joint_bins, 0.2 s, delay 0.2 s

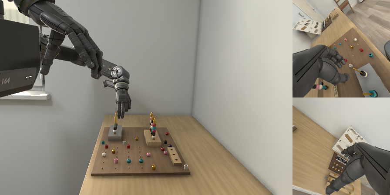R joints 141 81 -117 128 -96 79 -133, 435 -307 377, 0 0 -100, 100 0 0, 81, tips 13 -10 103, 18 89 104, 3 90 105, -11 90 102, -24 88 86. L joints 50 81 -68 113 -73 49 127, 409 284 129, 0 0 -100, -32 95 0, 22, tips 12 -22 105, 20 -57 105, 5 -56 105, -8 -34 55, -18 -33 50. Torso joints 813. Base. Camera 608 -711 416, -8 98 -20, 100 9 3

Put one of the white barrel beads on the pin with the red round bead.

128 128 128 128 128 128 128 255 128 128 128 128 128 128 128 128 128 128 128 128 128 128 128 125 110 125 111 126 130 113 70 128 128 128 128 128 128 128 128 128 128 128 128 128 128 128 128 128 128 128
